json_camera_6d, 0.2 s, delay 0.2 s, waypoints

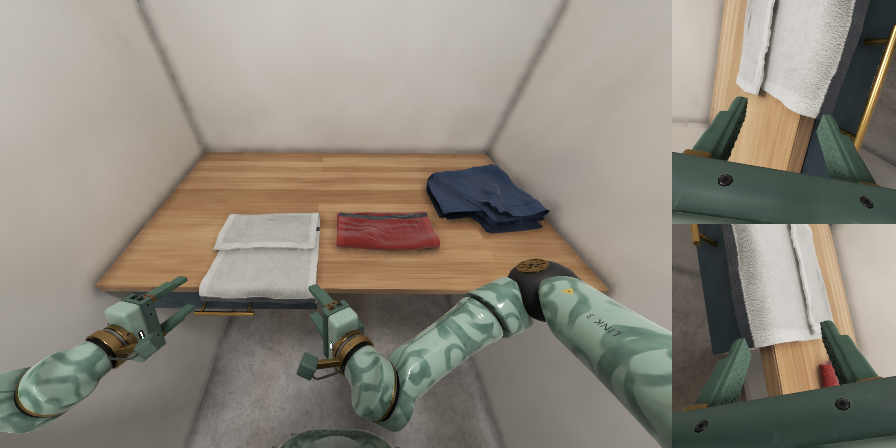R -44 174 486, -53 -31 79, 0 -93 -37, 66. L -342 161 501, 26 -32 91, -1 94 34, 66. Base. Head 0 46. Camera 1325, 0 -70 -72
{"right": {"position": [-0.044, 0.174, 0.486], "rotation": [-0.847, 0.193, -0.494, 0.001, -0.931, -0.366], "gripper": 0.066}, "left": {"position": [-0.342, 0.161, 0.501], "rotation": [0.967, 0.092, -0.238, -0.007, 0.941, 0.337], "gripper": 0.066}, "base": [0.000, 0.000, 0.000], "head": [0.000, 0.799]}

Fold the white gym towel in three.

{"right": {"position": [-0.046, 0.185, 0.503], "rotation": [-0.848, 0.256, -0.465, 0.001, -0.875, -0.484], "gripper": 0.066}, "left": {"position": [-0.344, 0.174, 0.512], "rotation": [0.966, 0.121, -0.229, 0.001, 0.881, 0.472], "gripper": 0.066}, "base": [0.000, 0.000, 0.000], "head": [0.000, 0.799]}
